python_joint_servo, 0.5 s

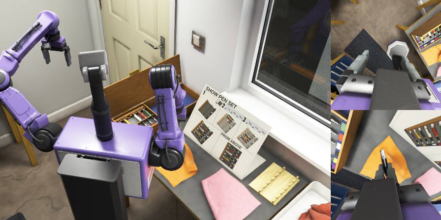R joints 158 -11 2 123 26 -42 0, 418 -210 129, -1 -1 -100, 8 -100 1, 13. L joints 155 53 50 84 -2 -141 79, 463 361 424, -1 0 -100, 0 -100 0, 94. Torso joints 724. Base. Camera -761 -372 1309, 74 13 -66, 18 -98 0
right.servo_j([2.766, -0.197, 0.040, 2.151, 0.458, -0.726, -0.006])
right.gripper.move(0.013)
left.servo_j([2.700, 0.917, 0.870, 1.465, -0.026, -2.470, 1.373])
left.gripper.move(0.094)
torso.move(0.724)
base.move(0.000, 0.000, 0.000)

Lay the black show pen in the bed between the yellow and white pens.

right.servo_j([2.478, -0.256, 0.396, 1.661, 0.170, -0.914, 0.099])
right.gripper.move(0.008)
left.servo_j([2.699, 0.918, 0.870, 1.465, -0.027, -2.469, 1.372])
base.move(0.000, 0.000, 0.001)
